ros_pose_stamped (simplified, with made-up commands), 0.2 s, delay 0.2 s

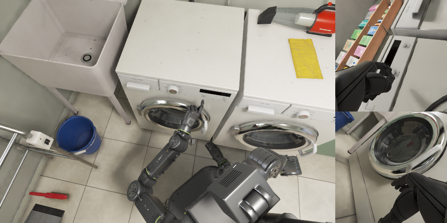R 265 -221 280, 42 -19 -89, 90 -6 43, 81, tips 13 -10 103, 18 89 104, 3 90 105, -10 89 102, -23 86 87. L 450 -191 688, 69 -63 -36, 14 60 -79, 0, tips 27 -66 79, 24 -92 102, 4 -34 53, -8 -32 49, -18 -31 46. Camera 170 156 1579, 35 -23 -91, -61 -79 -3
right_pose: {position: {x: 0.2654, y: -0.2212, z: 0.2801}, orientation: {x: 0.721, y: 0.651, z: 0.092, w: 0.217}}
right_gripper: {position: 0.0806}
right_thumb: {thumb_x: 0.0127, thumb_y: -0.0104, thumb_z: 0.1033}
right_index: {index_x: 0.0177, index_y: 0.0890, index_z: 0.1043}
right_middle: {middle_x: 0.0031, middle_y: 0.0899, middle_z: 0.1055}
right_ring: {ring_x: -0.0102, ring_y: 0.0895, ring_z: 0.1018}
right_little: {little_x: -0.0233, little_y: 0.0865, little_z: 0.0865}
left_pose: {position: {x: 0.4495, y: -0.1907, z: 0.6882}, orientation: {x: -0.107, y: 0.817, z: -0.435, w: 0.363}}
left_gripper: {position: 0.0000}
left_thumb: {thumb_x: 0.0274, thumb_y: -0.0659, thumb_z: 0.0791}
left_index: {index_x: 0.0243, index_y: -0.0923, index_z: 0.1020}
left_middle: {middle_x: 0.0042, middle_y: -0.0339, middle_z: 0.0533}
left_ring: {ring_x: -0.0079, ring_y: -0.0319, ring_z: 0.0494}
left_little: {little_x: -0.0183, little_y: -0.0311, little_z: 0.0460}

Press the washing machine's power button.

right_pose: {position: {x: 0.2654, y: -0.2211, z: 0.2801}, orientation: {x: 0.721, y: 0.651, z: 0.092, w: 0.217}}
right_thumb: {thumb_x: 0.0128, thumb_y: -0.0102, thumb_z: 0.1035}
right_index: {index_x: 0.0176, index_y: 0.0888, index_z: 0.1043}
right_middle: {middle_x: 0.0032, middle_y: 0.0895, middle_z: 0.1054}
right_ring: {ring_x: -0.0101, ring_y: 0.0897, ring_z: 0.1018}
right_little: {little_x: -0.0235, little_y: 0.0883, little_z: 0.0861}
left_pose: {position: {x: 0.4673, y: -0.2124, z: 0.6895}, orientation: {x: -0.107, y: 0.817, z: -0.435, w: 0.363}}
left_thumb: {thumb_x: 0.0279, thumb_y: -0.0658, thumb_z: 0.0799}
left_index: {index_x: 0.0243, index_y: -0.0922, index_z: 0.1020}
left_middle: {middle_x: 0.0042, middle_y: -0.0339, middle_z: 0.0532}
left_ring: {ring_x: -0.0079, ring_y: -0.0320, ring_z: 0.0493}
left_little: {little_x: -0.0182, little_y: -0.0311, little_z: 0.0459}
